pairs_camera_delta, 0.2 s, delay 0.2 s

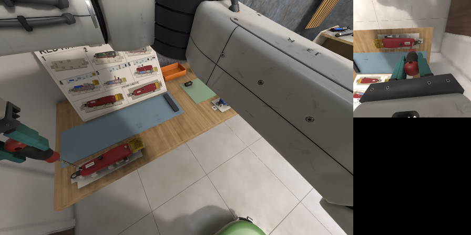R -309 66 250, 3 60 80, -78 51 -36, 31. Base. Head -28 54. Camera 1304, 0 -58 -81

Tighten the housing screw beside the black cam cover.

position x=+1 y=+0 z=+2 rotation rx=+0.0 ry=+8.6 rz=+12.1 grip=-5 | base forward=+0 left=+0 turn_left=+0.0
